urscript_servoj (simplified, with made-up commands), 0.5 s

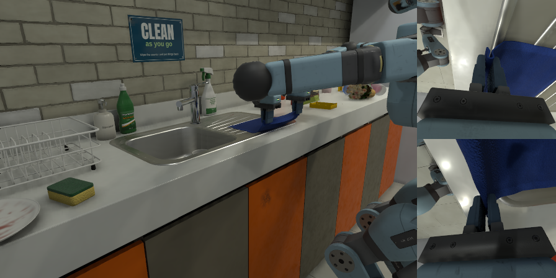R joints 94 13 -102 99 -88 78 -5, 516 27 984, 1 0 -100, 100 1 1, 8. L joints 81 53 -88 116 83 -88 -27, 517 261 983, 1 0 -100, 100 0 1, 9. Torso joints 294. Camera -126 1160 1228, 72 -64 -28, -67 -74 -4
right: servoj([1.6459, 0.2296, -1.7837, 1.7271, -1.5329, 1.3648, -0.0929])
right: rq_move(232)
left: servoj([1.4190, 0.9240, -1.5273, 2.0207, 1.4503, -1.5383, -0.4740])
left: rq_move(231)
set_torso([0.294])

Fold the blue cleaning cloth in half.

right: servoj([1.6638, 0.1875, -1.7545, 1.4739, -1.4601, 1.4185, -0.3106])
right: rq_move(241)
left: servoj([1.4949, 0.8110, -1.5303, 1.7650, 1.5209, -1.5734, -0.6172])
left: rq_move(240)
set_torso([0.295])
